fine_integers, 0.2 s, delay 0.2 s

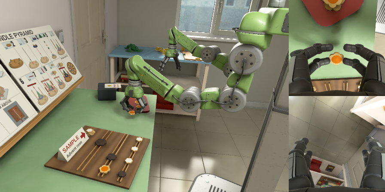R 594 -330 130, 0 0 -100, 60 80 0, 126, tips 18 -74 147, 18 74 147, -18 74 147, -18 -74 147. L 538 242 41, -1 1 -100, -99 -16 1, 20, tips 19 21 130, 18 -15 129, -18 -23 131, -18 22 131. Base. Camera 25 1065 566, 44 -80 -41, -86 -50 5
59411,-32977,12971,9984,29762,-8,12610,1842,-7385,14667,1842,7367,14672,-1842,7367,14672,-1842,-7367,14672,53830,24172,4066,23928,-20337,-187,2003,1854,2059,12996,1842,-1544,12930,-1842,-2260,13081,-1842,2189,13104,0,0,0

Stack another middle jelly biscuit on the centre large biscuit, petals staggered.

59415,-32978,12965,9986,29767,0,12610,1842,-7381,14669,1842,7362,14675,-1842,7362,14675,-1842,-7362,14675,57580,14491,4032,23633,-20662,-51,1989,1854,2068,13018,1842,-1527,12929,-1842,-1793,12937,-1842,1708,12934,-3,5,1
